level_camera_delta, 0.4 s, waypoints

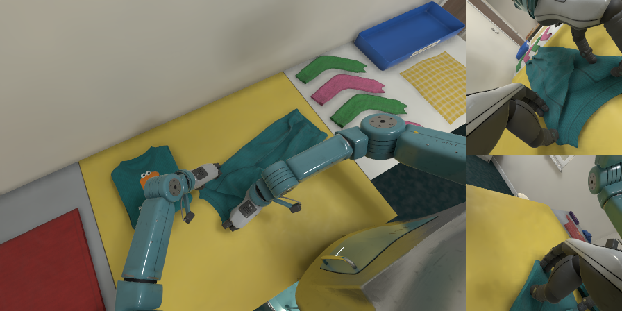R 21 704 86, -12 99 8, -75 -4 -66, 38, tips 15 20 124, 21 73 125, 4 73 125. L -79 705 201, -3 100 9, -75 3 -66, 37, tips 15 -20 124, 21 -73 125, 4 -73 125. Base. Camera 722, 0 92 38, 100 0 0

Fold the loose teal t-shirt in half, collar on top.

R504503504500500500488t500506500i500493500m500493500 L504503504500500500487t501493500i500506500m500507500 B500500500
